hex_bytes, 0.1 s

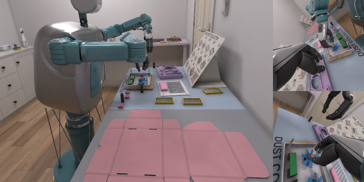R 13 340 1167, 0 100 0, 78 0 62, 23, tips 15 27 124, 24 66 125, 6 66 125. L 69 251 1306, 0 100 0, -23 0 97, 22, tips 15 -28 125, 24 -66 126, 7 -66 125. Base. Camera 418, -2 39 92, 100 6 0

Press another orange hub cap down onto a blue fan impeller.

7FA80085A800800800C02800800800800800800800800800800800800800800800C2F800800800800800800800800800800800800
